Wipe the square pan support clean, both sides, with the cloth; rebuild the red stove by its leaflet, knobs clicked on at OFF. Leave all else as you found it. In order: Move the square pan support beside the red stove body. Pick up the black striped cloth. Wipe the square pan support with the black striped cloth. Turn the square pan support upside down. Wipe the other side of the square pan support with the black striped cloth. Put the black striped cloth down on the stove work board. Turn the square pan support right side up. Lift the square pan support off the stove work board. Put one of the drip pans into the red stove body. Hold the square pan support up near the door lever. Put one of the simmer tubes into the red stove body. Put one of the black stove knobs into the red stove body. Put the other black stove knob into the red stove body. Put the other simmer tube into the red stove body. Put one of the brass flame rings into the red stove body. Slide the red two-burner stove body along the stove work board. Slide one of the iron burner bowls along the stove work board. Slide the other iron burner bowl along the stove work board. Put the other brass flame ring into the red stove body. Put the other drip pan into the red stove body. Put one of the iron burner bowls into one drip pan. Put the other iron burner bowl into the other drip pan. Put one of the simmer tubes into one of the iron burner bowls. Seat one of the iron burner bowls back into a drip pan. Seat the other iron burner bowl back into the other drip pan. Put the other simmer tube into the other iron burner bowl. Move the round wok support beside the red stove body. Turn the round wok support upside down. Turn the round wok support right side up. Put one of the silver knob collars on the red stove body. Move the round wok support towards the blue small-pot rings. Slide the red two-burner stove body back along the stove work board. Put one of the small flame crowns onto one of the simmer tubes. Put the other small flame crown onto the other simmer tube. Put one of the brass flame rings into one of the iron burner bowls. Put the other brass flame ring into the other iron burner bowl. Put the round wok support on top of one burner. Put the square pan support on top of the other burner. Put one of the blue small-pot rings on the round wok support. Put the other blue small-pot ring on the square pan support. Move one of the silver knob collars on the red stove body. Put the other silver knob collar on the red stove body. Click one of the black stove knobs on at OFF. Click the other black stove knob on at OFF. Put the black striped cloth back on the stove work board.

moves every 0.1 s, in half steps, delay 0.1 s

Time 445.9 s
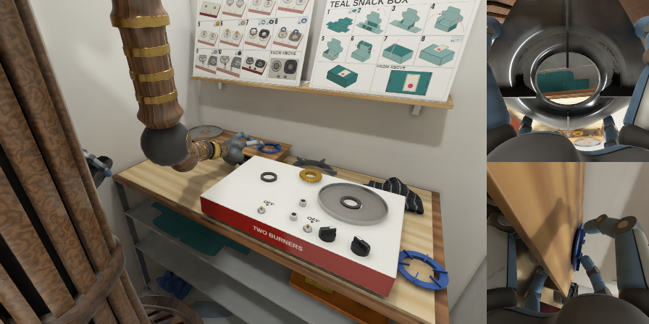C528 R511625507575529559560433457089t500442679i550500678m500551678r443502679e455556373 L359606413512598513401512495195t500626667i627500667m500373667r373500667e321526305

R484496486 Lt495458511
R479496481i500500499m500499500r506497499 Lt495458511
R476498479t500505499i498500499m500497499r509497498 Lt495458511
R472498476t500506499i495500499m500495499r512497498 Lt495458511
R469498475t500507499 Lt495458511
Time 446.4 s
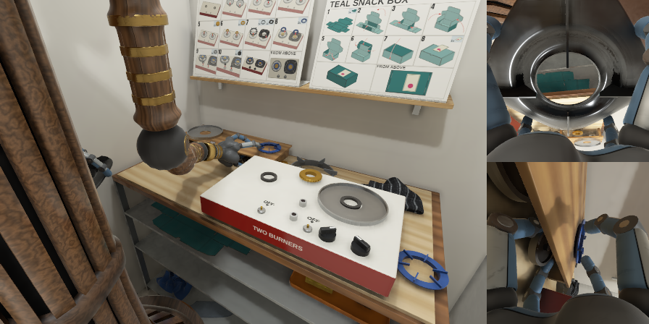C528 R505625503575529559560433457088t500443679i550500677m500550678r443502679e455557369 L359606413512598513401512495195t500626667i627500667m500373667r373500667e321526305

R469498475r509497498 Lt495458511
R469498475t500506499i501500501m500501500r506496499 Lt495458511
R468498473t500505499i503500501m500503500r505496499 Lt495458511
R468496473t500504499r504496499 Lt495458511
R468498472i503500500m500503500r504496499 Lt495458511
